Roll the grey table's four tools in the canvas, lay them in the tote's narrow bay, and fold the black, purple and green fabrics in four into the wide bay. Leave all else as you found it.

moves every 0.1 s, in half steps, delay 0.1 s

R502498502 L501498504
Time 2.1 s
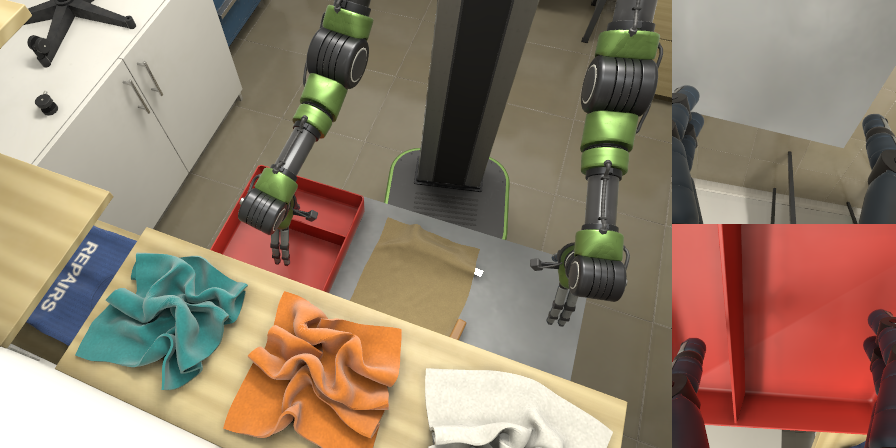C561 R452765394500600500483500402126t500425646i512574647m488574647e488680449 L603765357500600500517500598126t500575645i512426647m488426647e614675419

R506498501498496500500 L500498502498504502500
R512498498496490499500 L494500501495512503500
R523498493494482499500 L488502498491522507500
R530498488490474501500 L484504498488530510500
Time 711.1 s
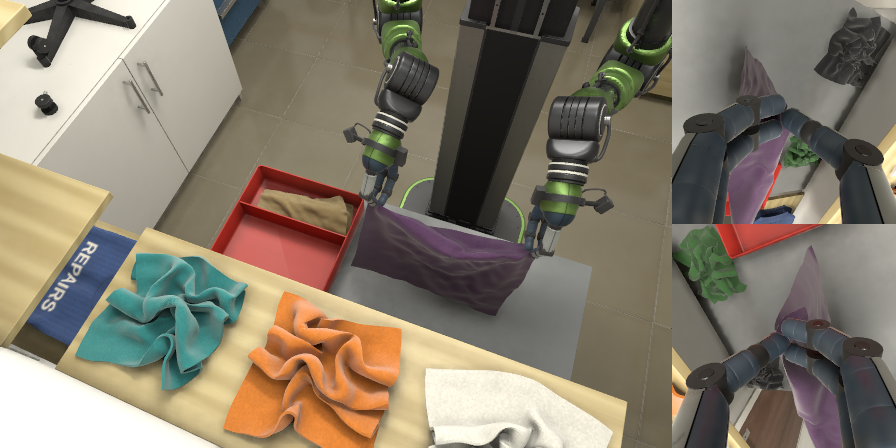C561 R505707381487594468552534578000t500494643i512507645m488507645e520695492 L576707354488594468486467407000t500507643i512492645m488492645e635695450

hold
hold
hold
hold
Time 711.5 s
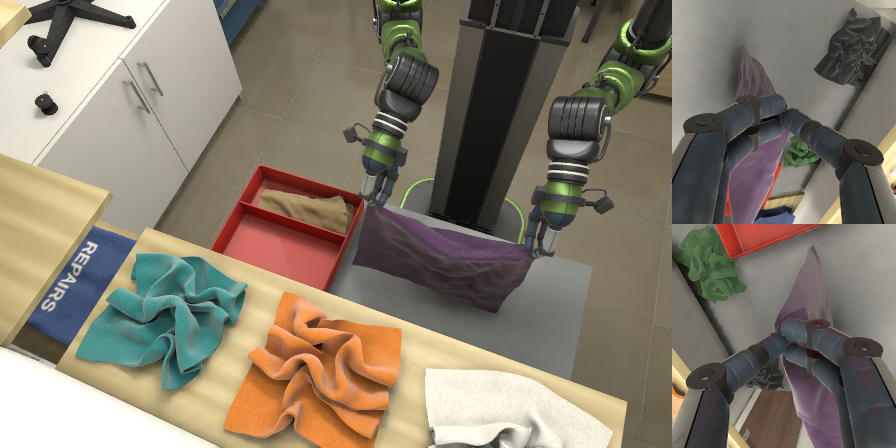C561 R505707381487594468552534578000t500494643i512507645m488507645e520695492 L576707353488594468486467407000t500507643i512492645m488492645e635695450

hold
hold
hold
hold
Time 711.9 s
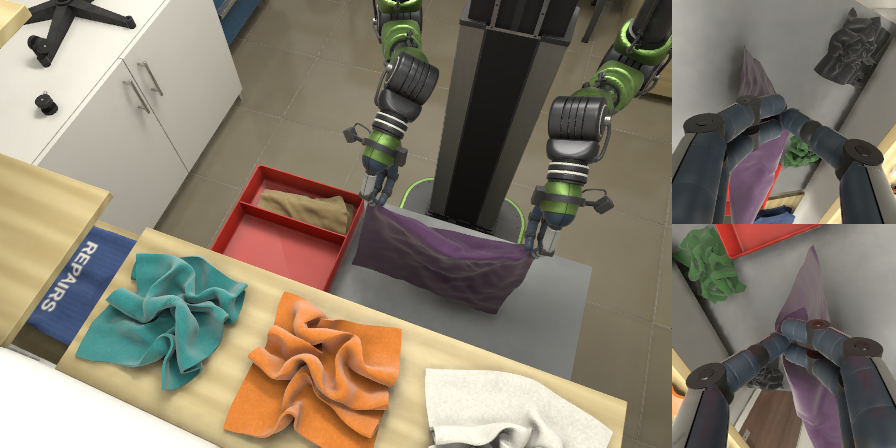C561 R505707381487594468552534578000t500494643i512507645m488507645e520695492 L576707353488594468486467407000t500507643i512492645m488492645e635695450

hold
hold
hold
hold
hold
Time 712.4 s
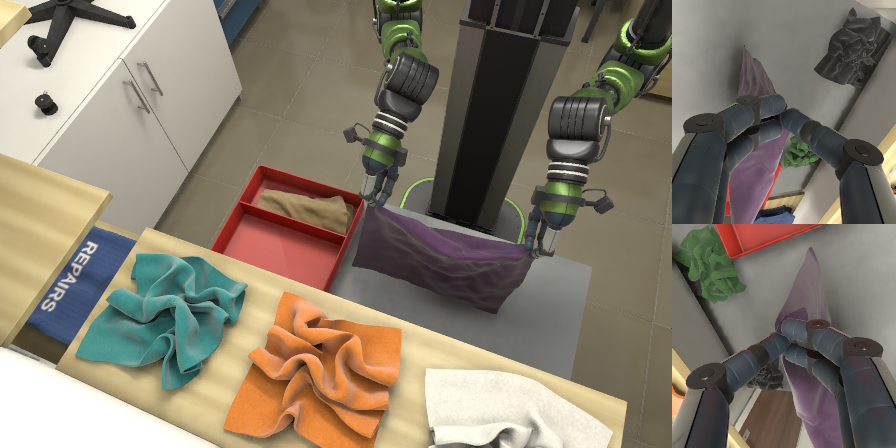C561 R505707381487594468552534578000t500494643i512507645m488507645e520695492 L576707353488594468486467407000t500507643i512492645m488492645e635695450

hold
hold
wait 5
R501500504 L503498505
R503500507 L507498505
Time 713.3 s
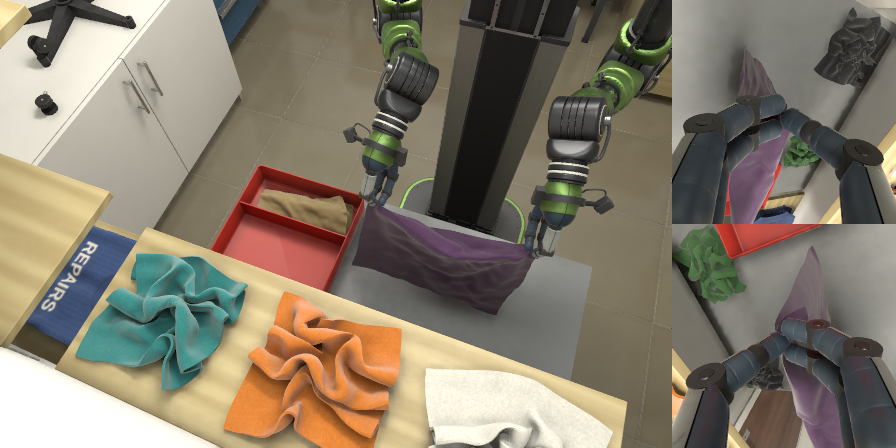C561 R505707381487594468552534578000t500494643i512507645m488507645e520695492 L576707353488594468486467407000t500507643i512492645m488492645e635695450

R504502511 L511498508500502500500
R506502513500498500500 L511498508
R506502513 L513498508
R506502513 L513498508500502500500
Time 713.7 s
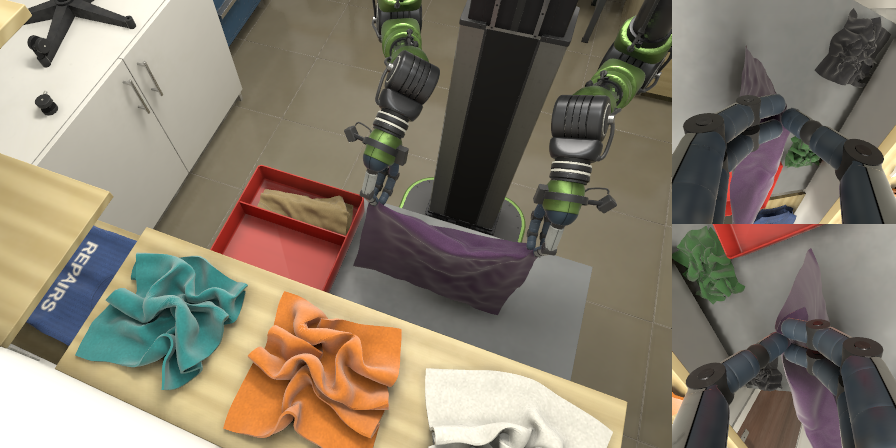C561 R505708383487594468552533578000t500494643i512507645m488507645e520695494 L577707354488594468486467407000t500507643i512492645m488492645e635694451

R506504513500498502500 L515498508
R506504513 L513498508500502498500
R506504513500496502500 L513498508500502498500
R506502511 L513498508
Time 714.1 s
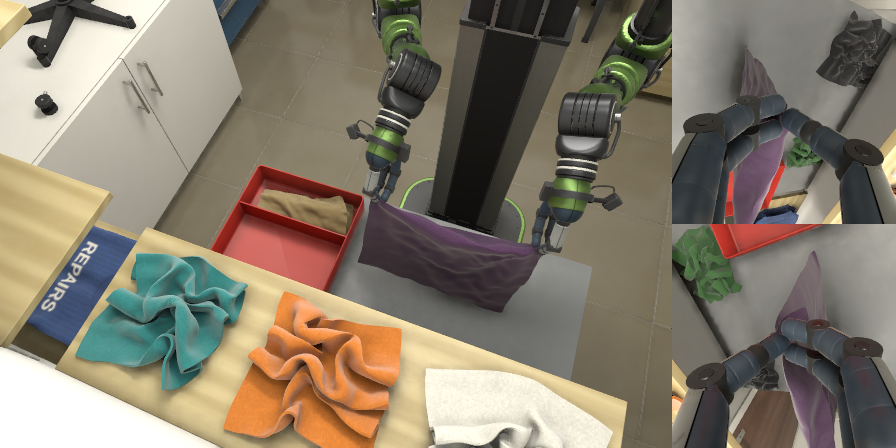C561 R506708384487594468551534579000t500494643i512507645m488507645e520694496 L580707355488594468485467407000t500507643i512492645m488492645e636694453

R506502511 L511498508498502500500
R505502509 L509498505
hold
hold
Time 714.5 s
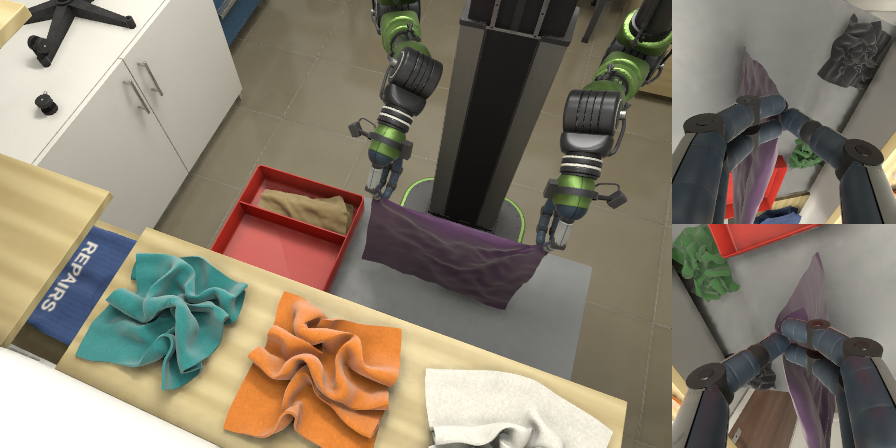C561 R507709386487594468550534580000t500494643i512507645m488507645e519693499 L582707356488594468483466407000t500507643i512492645m488492645e637693455

hold
L500500502
hold
hold
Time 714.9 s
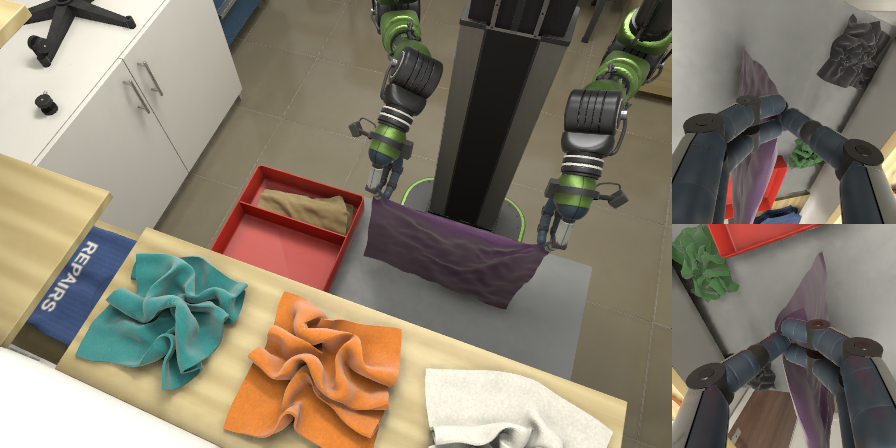C561 R507709386487594468550534580000t500494643i512507645m488507645e519693499 L582707356488594468483466407000t500507643i512492645m488492645e638693456

hold
hold
hold
hold
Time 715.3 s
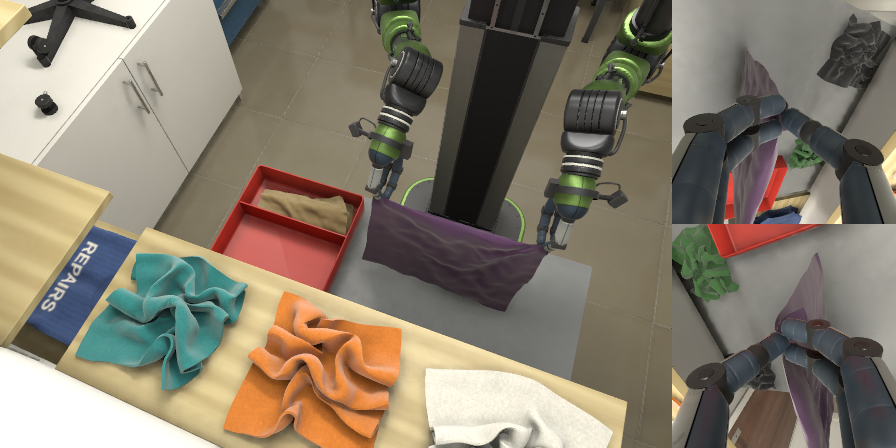C561 R507709386487594468550534580000t500494643i512507645m488507645e519693499 L582707356488594468483466407000t500507643i512492645m488492645e638693456

hold
hold
hold
hold
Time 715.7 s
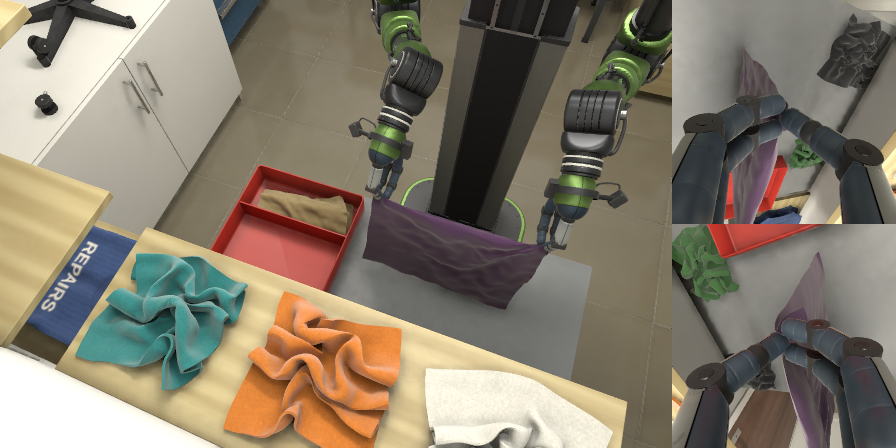C561 R507709386487594468550534580000t500494643i512507645m488507645e519693499 L582707356488594468483466407000t500507643i512492645m488492645e638693456

hold
hold
R498504498 L500504498
R497510493 L497510493
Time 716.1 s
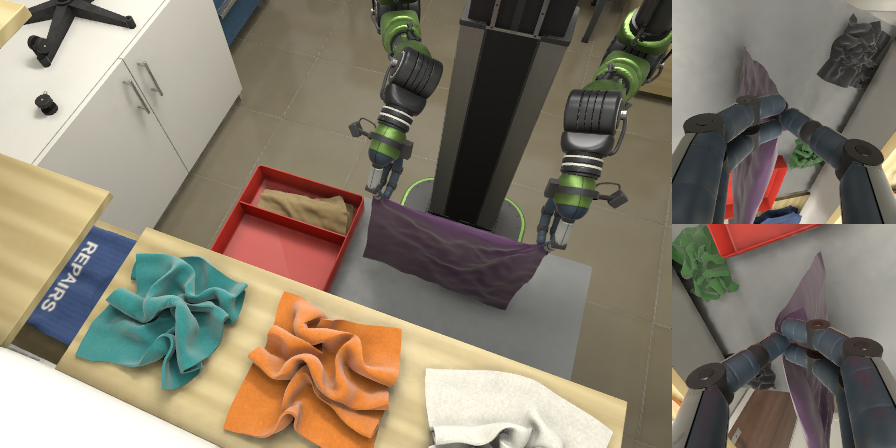C561 R507709386487594468550534580000t500494643i512507645m488507645e519693499 L582707356488594468483466407000t500507643i512492645m488492645e638693456

R496518487498500500500 L496518487
R494524483 L494524483498500502500
R495526481498500502500 L493526479
R493526479498500502500 L493526479
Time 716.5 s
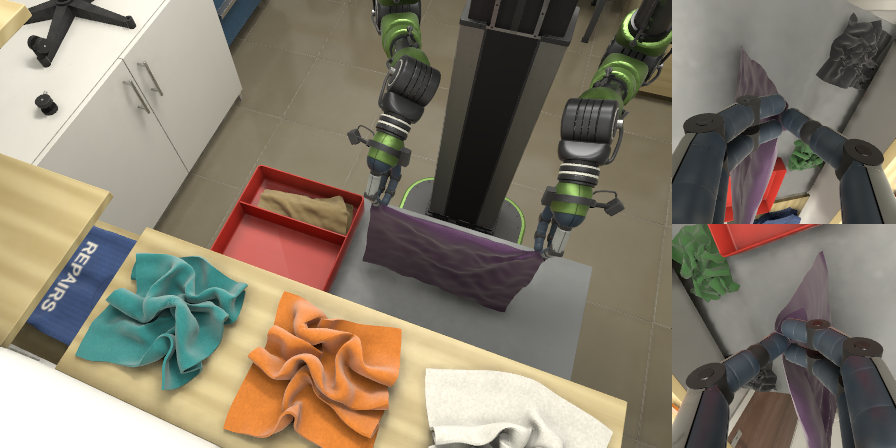C561 R506713384487594467550535580000t500494643i512507645m488507645e519694498 L581710354487594468483466408000t500507643i512492645m488492645e637693455

R493526479 L491524478498500502500
R491524476498500502500 L491524478
R491524476496500501500 L491524478496500501500
R491524476 L491524476
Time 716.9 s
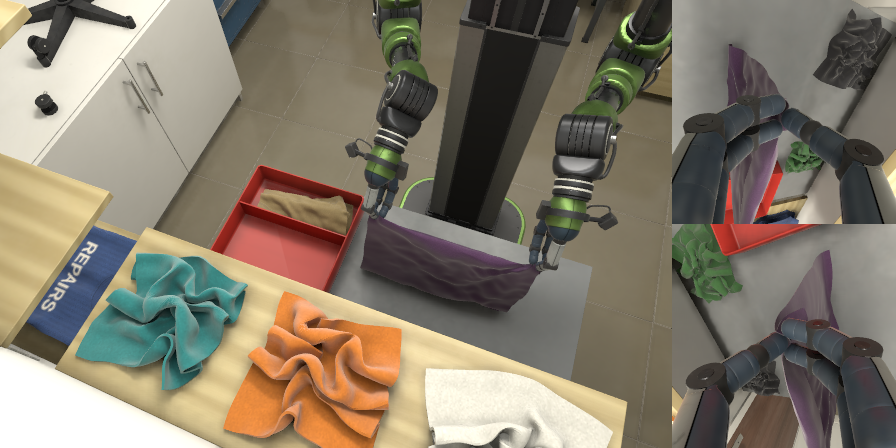C561 R505717379486593466549536579000t500494643i512507645m488507645e520694496 L579715349487593467484465408000t500507643i512492645m488492645e635694453

R491524476 L491524476
R491522476 L491524476
R491522476498500500500 L491524478498500500500
R491522478 L491522476
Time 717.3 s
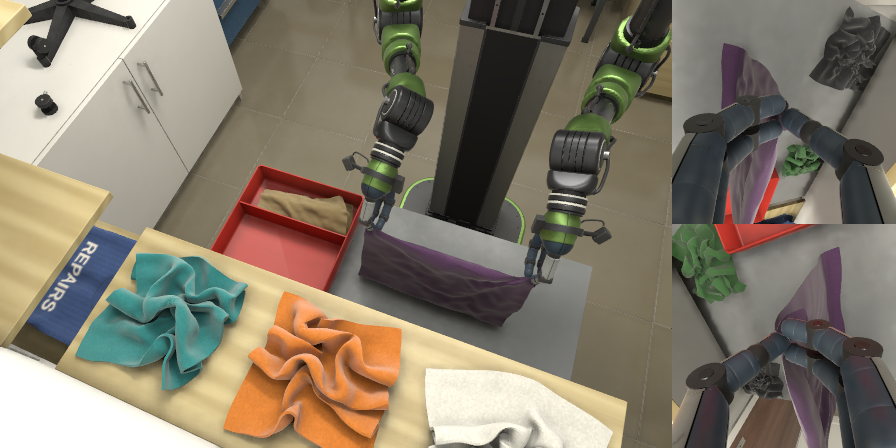C561 R503722375486593465549537579000t500494643i512507645m488507645e520695493 L577719345487593466484464408000t500507643i512492645m488492645e633695451

R491524478498500502500 L491522476
R491524478498500502500 L493524479498500502500
R491522476 L493524479
R491522478 L493524479
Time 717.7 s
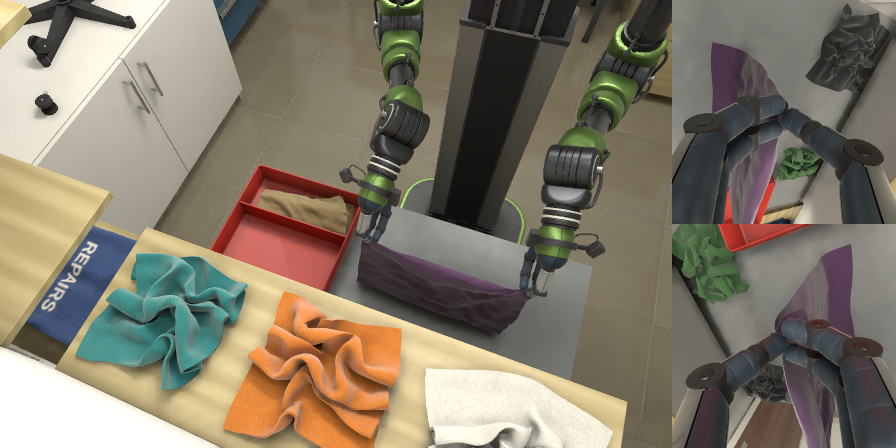C561 R501726370486592464549538578000t500494643i512507645m488507645e521695490 L576724341486593465484463409000t500507643i512492645m488492645e632695448

R493524479498500500500 L491522476498500500500
R491524476 L491522476498500500500
R491524476498500502500 L491522476
R491524478498500502500 L493524479498500502500
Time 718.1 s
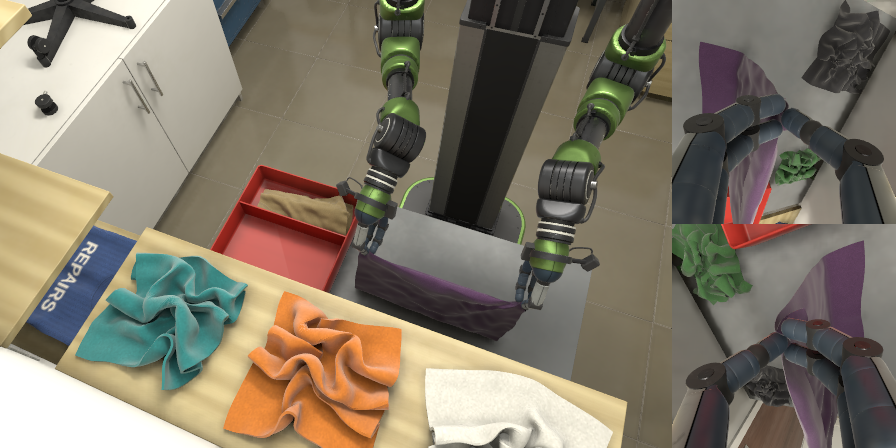C561 R500731366486592464549538578000t500494643i512507645m488507645e521696486 L574728336486592464484462409000t500507643i512492645m488492645e630696446

R491522478 L493524479
R491522478 L491524478
R491522476498500500500 L491522476498500500500
R491524476 L491524476498500500500
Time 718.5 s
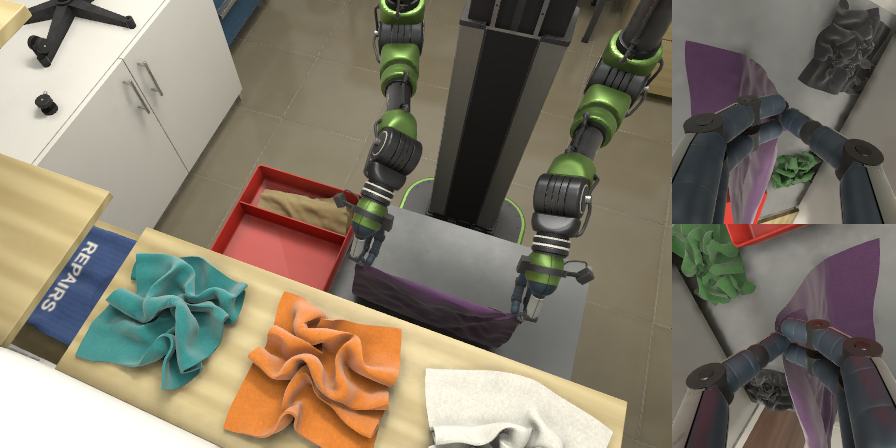C561 R498735362485592463549539578000t500494643i512507645m488507645e521696483 L572733332486592463484461409000t500507643i512492645m488492645e628696443

R491522476498500502500 L491524476
R491524478498500502500 L491522478498500502500
R491522478 L493522479
R491522476 L493522479
